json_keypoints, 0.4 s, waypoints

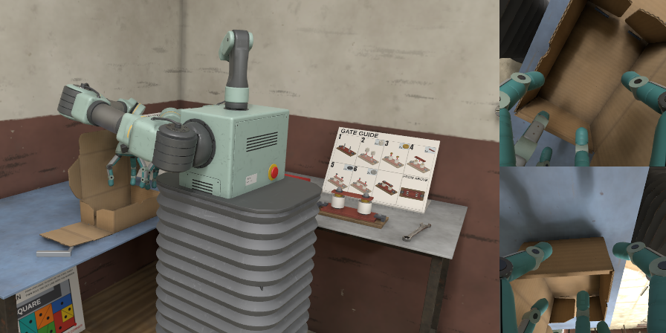R 429 -109 88, -2 27 -96, -87 48 15, 80, tips 0 -48 147, 41 24 147, -41 24 147. L 458 -1 120, -12 17 -98, 41 90 11, 99, tips 0 58 147, 50 -29 147, -48 -29 149. Base. Camera -713 1006 590, 54 -80 -25, -82 -57 6
{"right": {"points": [431.7, -141.5, 203.8, 472.6, -132.7, 80.7, 386.0, -84.9, 96.0], "thumb": [0.0, -48.4, 146.8], "index": [41.3, 23.9, 146.9], "middle": [-41.4, 24.2, 147.0]}, "left": {"points": [472.1, -22.1, 237.6, 482.2, 52.5, 126.9, 433.0, -54.7, 113.8], "thumb": [0.0, 58.0, 147.0], "index": [49.9, -28.8, 146.7], "middle": [-48.1, -29.4, 148.9]}, "base": [0.0, 0.0, 0.000]}

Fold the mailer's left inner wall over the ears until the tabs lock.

{"right": {"points": [432.0, -89.4, 237.2, 460.5, -115.5, 112.1, 401.5, -30.3, 124.5], "thumb": [0.0, -49.9, 146.7], "index": [43.5, 25.0, 146.8], "middle": [-43.7, 25.5, 146.8]}, "left": {"points": [463.1, 95.0, 249.4, 473.4, 163.9, 134.9, 433.1, 51.8, 126.1], "thumb": [0.0, 57.4, 146.9], "index": [50.0, -28.8, 146.7], "middle": [-49.8, -29.1, 147.3]}, "base": [-0.1, 0.0, 0.000]}
